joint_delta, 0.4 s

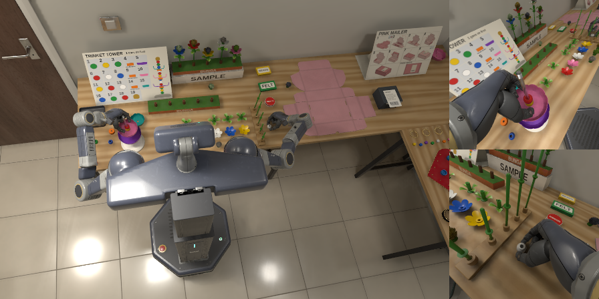R joints 76 53 -62 34 93 -77 -64, 422 -510 15, -10 41 -91, 97 25 0, 10, tips 16 29 125, 15 63 126, 6 43 74, -10 40 66, -21 39 60. L joints 77 45 -66 98 80 -87 -13, 429 249 192, -21 -37 -91, -87 50 0, 29, tips 15 -16 124, 15 -77 125, 7 -43 72, -10 -39 63, -22 -39 58. Torso joints 591. Base. Camera -390 35 1685, 38 -15 -91, -17 -98 8

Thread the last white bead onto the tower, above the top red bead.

R496495517497485496497490t500508498i501492497m500500498r500500498l501500498 L500500500500500500500501t500501500i500499500m500499502r500499502l500500500 B500500500
